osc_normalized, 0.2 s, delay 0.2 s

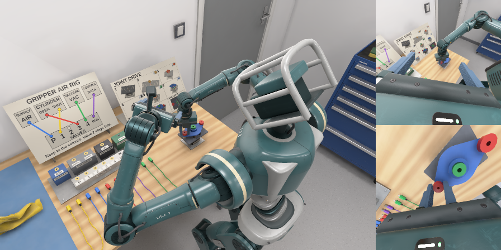R 457 24 909, 0 -1 -100, -52 -85 1, 25. L 317 238 1285, 57 -70 -43, -81 -54 -21, 110. Base. Camera -188 565 1818, 53 -46 -71, -64 -77 2

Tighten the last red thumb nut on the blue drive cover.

[0.000, 0.000, 0.000, 0.000, 0.000, -0.003, 0.27, 0.000, 0.000, 0.000, 0.000, 0.000, 0.000, -1.00, 0.000, 0.000, 0.000]
